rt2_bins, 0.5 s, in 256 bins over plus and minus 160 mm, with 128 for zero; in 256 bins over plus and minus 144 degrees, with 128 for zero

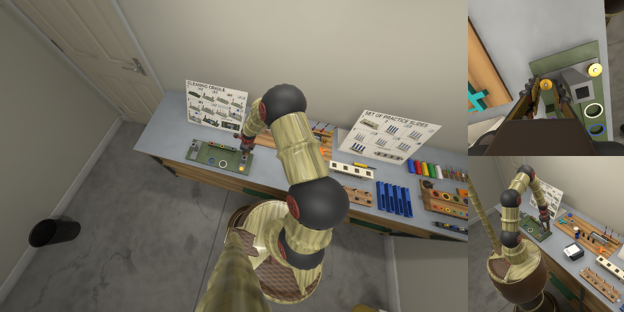R 463 271 48, 0 0 -100, -97 23 0, 26. Base. Camera 34 216 1015, 37 12 -92, 31 -95 0

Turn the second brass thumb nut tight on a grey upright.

0 128 128 128 128 128 105 178 128 128 128
